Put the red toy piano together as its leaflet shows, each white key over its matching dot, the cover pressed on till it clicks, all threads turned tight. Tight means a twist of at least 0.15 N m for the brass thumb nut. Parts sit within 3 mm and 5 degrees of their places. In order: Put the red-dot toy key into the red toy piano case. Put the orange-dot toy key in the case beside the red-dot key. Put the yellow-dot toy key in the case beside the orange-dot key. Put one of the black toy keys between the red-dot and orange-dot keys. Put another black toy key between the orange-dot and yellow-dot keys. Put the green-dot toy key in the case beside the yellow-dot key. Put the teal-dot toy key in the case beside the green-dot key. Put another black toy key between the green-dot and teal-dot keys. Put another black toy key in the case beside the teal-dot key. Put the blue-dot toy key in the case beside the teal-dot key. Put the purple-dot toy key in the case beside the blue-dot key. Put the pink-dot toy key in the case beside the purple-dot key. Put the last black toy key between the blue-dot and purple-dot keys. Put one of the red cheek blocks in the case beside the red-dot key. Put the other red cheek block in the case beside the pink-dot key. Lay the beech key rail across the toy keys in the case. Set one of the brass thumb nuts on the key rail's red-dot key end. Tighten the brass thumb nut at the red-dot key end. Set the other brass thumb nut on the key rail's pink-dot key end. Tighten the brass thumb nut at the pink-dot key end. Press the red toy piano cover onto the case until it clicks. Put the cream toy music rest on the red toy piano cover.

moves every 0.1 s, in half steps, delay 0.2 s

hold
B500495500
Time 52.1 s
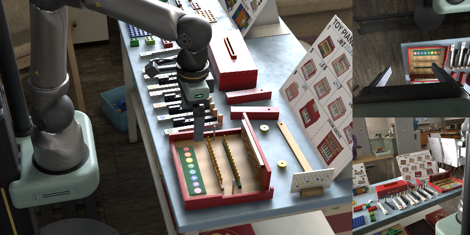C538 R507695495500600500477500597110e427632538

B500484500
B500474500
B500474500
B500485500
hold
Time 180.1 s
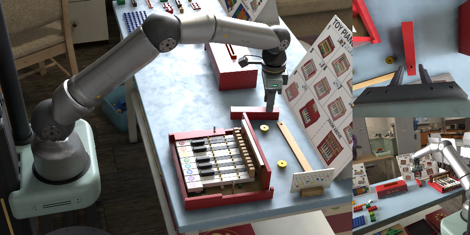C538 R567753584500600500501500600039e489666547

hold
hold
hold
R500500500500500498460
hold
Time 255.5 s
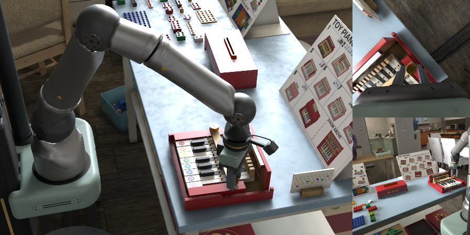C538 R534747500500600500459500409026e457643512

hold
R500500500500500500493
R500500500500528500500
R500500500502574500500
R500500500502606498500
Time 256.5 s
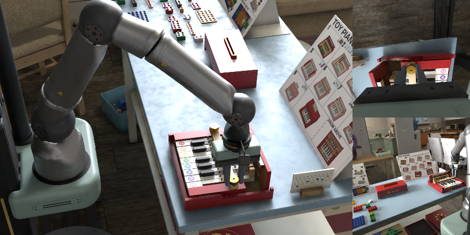C538 R534747500501600500400501502025e459642519

R502500500500616500500
R502500500500616500500
R502500500500616500500e511502528
R502500500500616500500
R502500500500616498500
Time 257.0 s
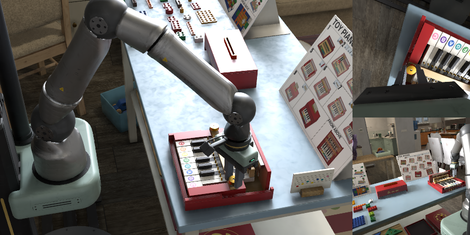C538 R534747500500600499458501591025e461642526

R502502498500616498500
R502502498500616500500
R502502498500616500500
R502502498500616500500
R502502498500616498500
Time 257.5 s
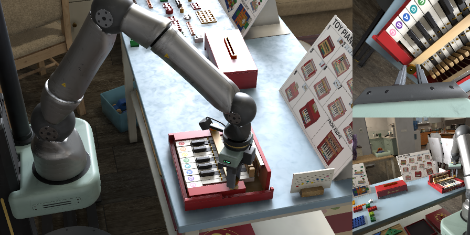C538 R534747500499600500564501577025e463643532

R502502498500616498500
R500502498500616500500
R500502498500616500500
R500502498500616500500
R500502498500618500500
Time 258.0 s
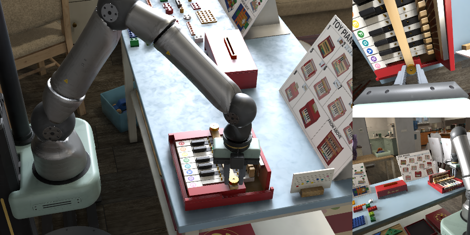C538 R534747500500600500599500487025e465644538

R500502498500616500500
R500502498500616500500
R500502498500616500500
R500502498500616500500
R500502498500616502500e522524543
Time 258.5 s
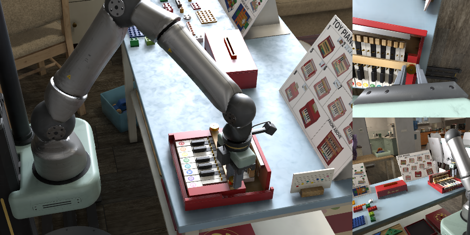C538 R534748500501600501531500405025e469647546

R500502500500590502500
R500502500500542500500
hold
hold
R500502500500500500510
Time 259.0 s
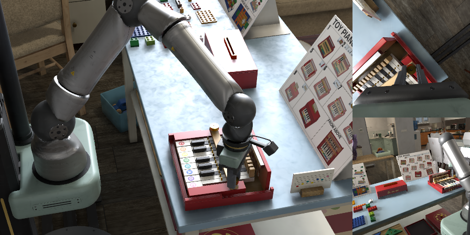C538 R534748500501600500458501409025e472651554

R500502500500500500508
hold
hold
R500500500500492500500
R500500500500450500500
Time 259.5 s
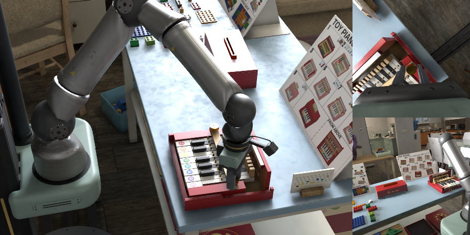C538 R534748500501600500458501409033e473651554

R500500500500406500500
R500498498500388500500
R500498500500384500500
R500500500500382500500
R500500500500384500500
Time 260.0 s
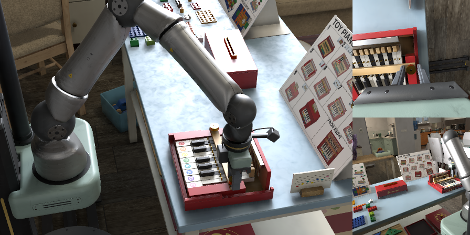C538 R534748500500600500538500408033e469647546

R500500500500384500500
R500500500500384500500
R500500500500384500500
R500500500500384500500
R500500500500384500500
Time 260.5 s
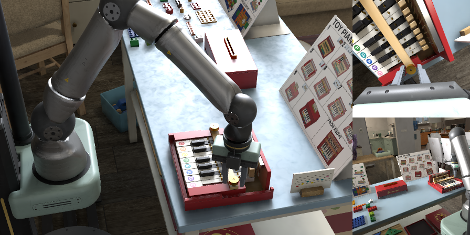C538 R534748500500600500600500495033e466644538

R500500500500384500500
R500500500500384500500
R500500500500384500500
R500500500500384500500
R500500500500384500500
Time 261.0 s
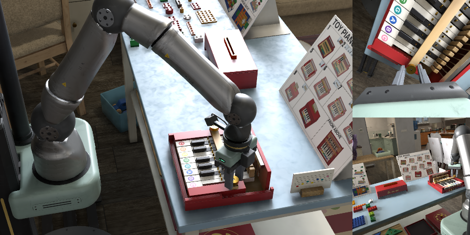C538 R534748500500600500548500588033e463643531

R500500500498384500500
R500500500498384500500
R500500500500384500500
R500500498500386500500
R500500500500384500500
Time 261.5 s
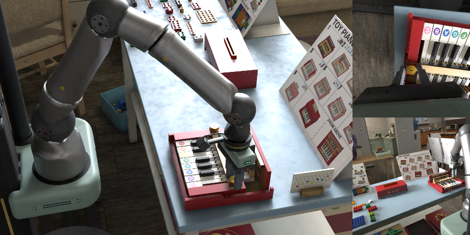C538 R534748500501600499441501581033e461642524

R500500500500384500500
R500500500500384500500
R500500500498384500500
R500500500498384500500
R500500500500384500500
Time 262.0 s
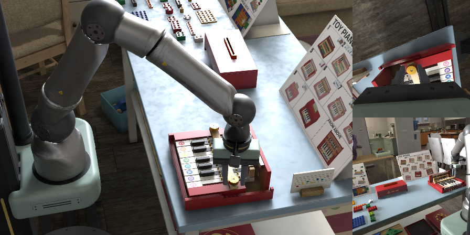C538 R534748499501600500402501483033e459642518

R500500500500384500500
R500500500500392500500
R500500500500434500500
R500500500500478500500
hold
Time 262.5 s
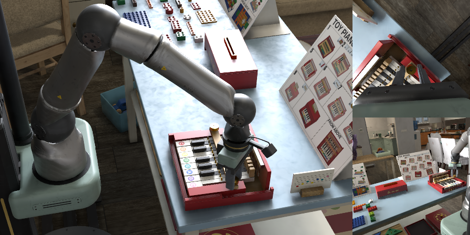C538 R534748499501600500457500410033e457643512

hold
R500500500500502500493
hold
R500500500500500500493
hold
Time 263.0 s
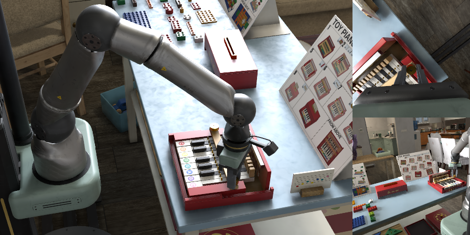C538 R534748500501600500458500409026e457643512

R500500500500508500493
R500500500500550500500
R500500500500594500500
R500500500500612500500
R500500500500616500500
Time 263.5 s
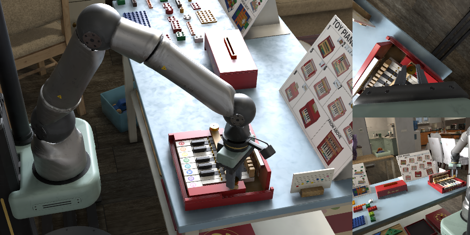C538 R534748500501600500428500431025e458643515

R500500500500616500500
R500500500500616498500
R500500500500616498500
R502500500500618500500
R502500500500618500500
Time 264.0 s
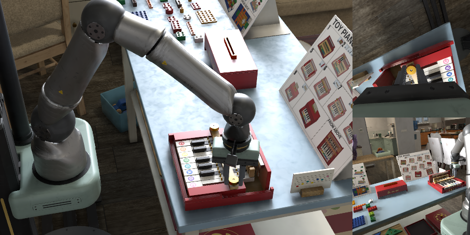C538 R534748500501600499403501524025e459642520

R502500500500616498500
R502500500500616498500
R502500500500616498500
R502500500500616500500
R502500498500616500500
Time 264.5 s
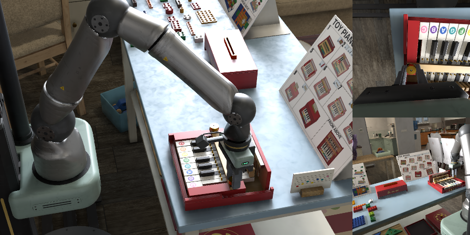C538 R534748500500600499491501600025e461642527

R502500498500616498500e511504528
R502500498500616498500
R502500498500616500500
R502500498500616500500
R502500498500616500500
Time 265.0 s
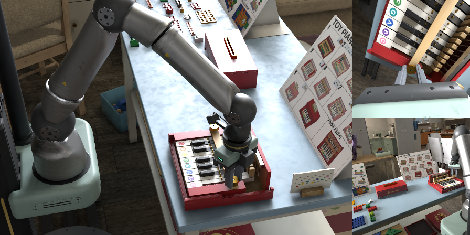C538 R534748500500600500579500561025e464643533

R500500498500616500500
R500500498500616500500
R500500498500616500500
R500500498500616500500
R500498498500616500500
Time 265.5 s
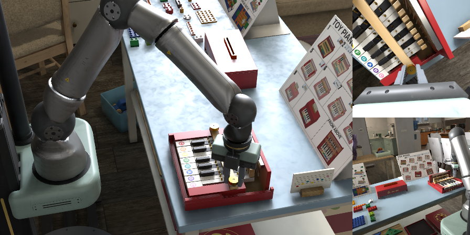C538 R534748500500600501584500446025e467645541

R500498498500616500500
R500498498500618500500
R500498498500616502500
R500498500500608502500
R500498500500566500500
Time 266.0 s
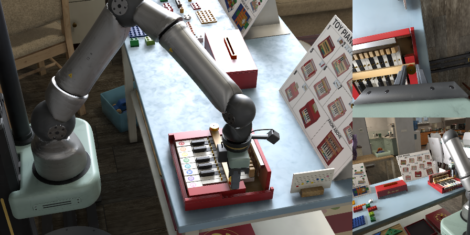C538 R534748500500600501487501401025e471649551

R500498500500522500500
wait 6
R500496500
hold
hold
R500496500500500500510
R500496500500500500508
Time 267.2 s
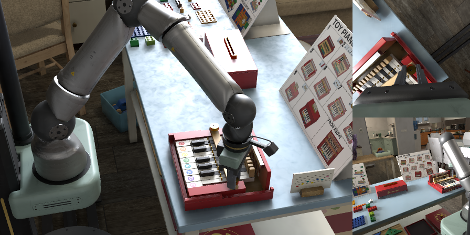C538 R534748500500600501459501409025e472651553

hold
hold
R500502500500476500500
R500502500500436500500
R498500500498408500500
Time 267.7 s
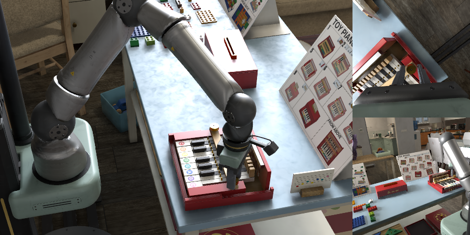C538 R534748500500600501466501406033e472650553

R500498500500398500500
R500500500500398500500
R500500500500400500500
R498500500500400500500
R500500498500398500500
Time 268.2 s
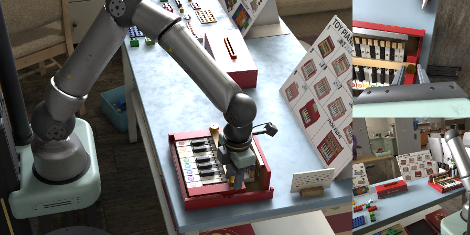C538 R534748500500600500556500417033e468646544

R500498500500422500500
R500498500500464500500
hold
hold
hold
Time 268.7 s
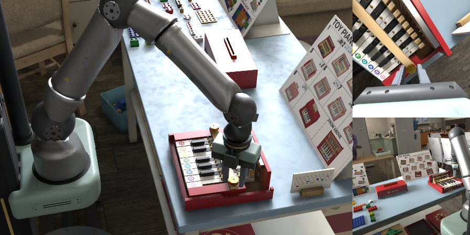C538 R534747500500600500591500459033e466645540

hold
hold
R500502500
hold
R500502500
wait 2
R500500500500500500493
hold
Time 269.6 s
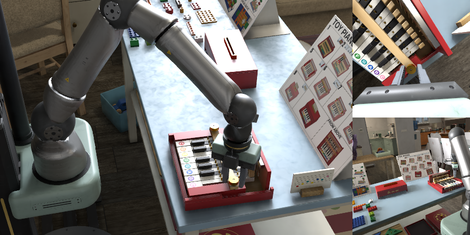C538 R534748500500600500591500458033e467645540

hold
R500500500500500500493
hold
R500500500500500500493
R500500500500506500500
R500500500500540500500
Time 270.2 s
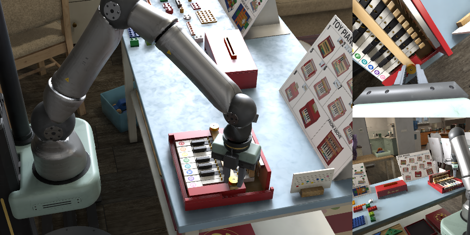C538 R534748500500600500591500458025e467645540

R500500500500578500500
R502500500500594500500
R502500500500596500500
R500500500500598500500
R500500500500598500500e515516535
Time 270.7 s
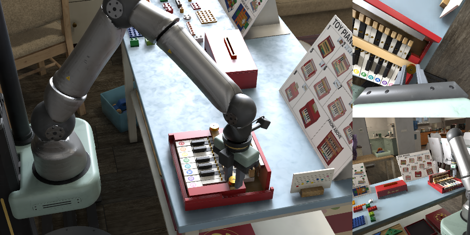C538 R534748500500600500561501421025e468646544

R500500500500596500500
R502500500500590500500
R500500500500556500500
R500500500498520500500
hold
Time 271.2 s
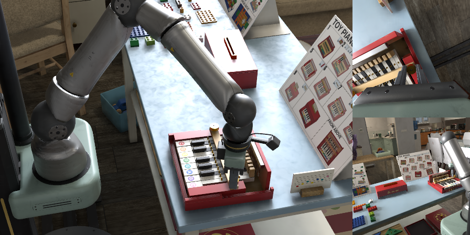C538 R534748500500600501471501404025e472651553

R500500500500502500493
R500500500500506500500
R500500500500530500500
R500500500500552500500e513516525
R500500500500538500500
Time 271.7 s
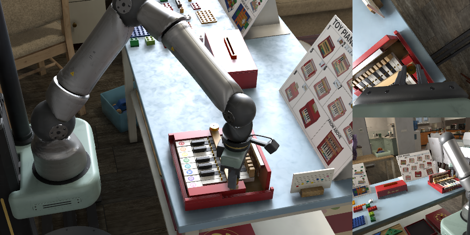C538 R534748500501600500463500407025e472651554

hold
R500500500500502500500
hold
R500502500500504500500e504506506
R500502500500522500500e515522527
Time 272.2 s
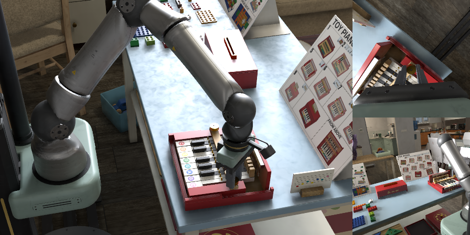C538 R534748500501600500443500418024e474653557

R498502500502542500500e534548555
R500502500500540500500e541566566
R500502500498522500500
hold
hold
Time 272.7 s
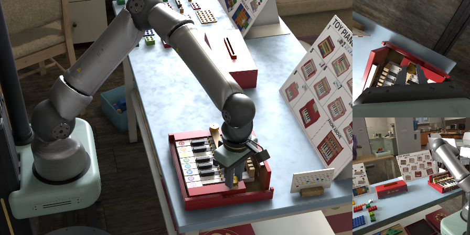C538 R534748500501600500425501434024e480663568

R500502498500510500500e521534523
R500502498500518500492e538568544
R500502498500522502500e542584548
R498502498500524500500e546600542
R500502498500524500500e550620538
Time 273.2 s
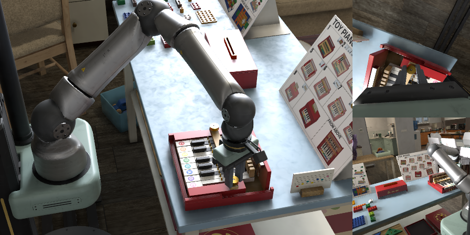C538 R534748500501600500420501441024e486674575

R498502496500524500500e557652526
R500502498498520500500e552656510
R500502500e528600503
hold
hold
